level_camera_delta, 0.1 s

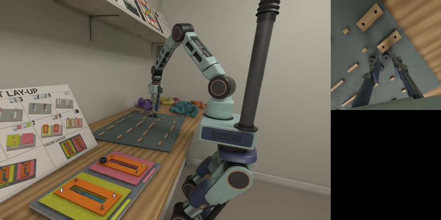R -59 299 1199, 0 100 0, 62 0 78, 33. Base. Camera 359, 2 24 97, 100 -6 0

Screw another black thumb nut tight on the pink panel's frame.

R500500499501500500500 B500500500
